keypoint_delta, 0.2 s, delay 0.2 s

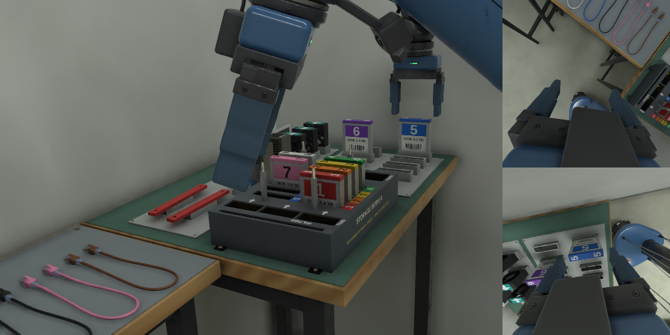R 364 231 1136, 0 100 0, 84 0 -55, 84. L -14 115 421, -34 94 5, 16 0 99, 94. Base. Camera 352, -2 29 96, 100 7 0

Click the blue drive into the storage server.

R499508500500500500499500499 L500500500 B500500500
